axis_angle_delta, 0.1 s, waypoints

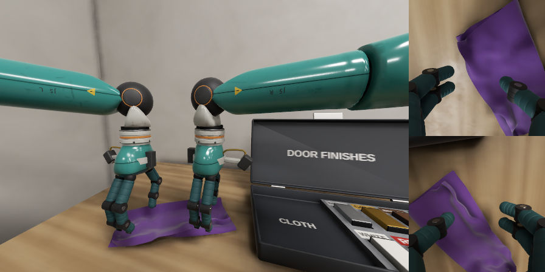R 469 40 68, 1 1 -100, -98 19 -1, 58, tips 0 -38 146, 12 37 147, -12 37 147. L 446 186 65, -6 -2 -100, 98 -18 -5, 58, tips 0 38 145, 12 -37 147, -12 -37 147. Base. Camera 199 13 265, 98 14 -14, 14 -99 0

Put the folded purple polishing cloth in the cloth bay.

right position: -0.2 2.0 -0.1; rotation: 0.05 -0.05 -1.00 15.0; gripper: 5.8; thumb: 0.0 -0.1 0.0; index: 0.0 0.1 -0.1; middle: 0.0 0.0 0.0
left position: 2.3 -1.2 -0.1; rotation: -0.07 0.00 -1.00 15.1; thumb: 0.0 0.1 0.0; index: 0.0 -0.1 0.0; middle: 0.0 -0.1 0.0
base: 0.0 0.0 0.0
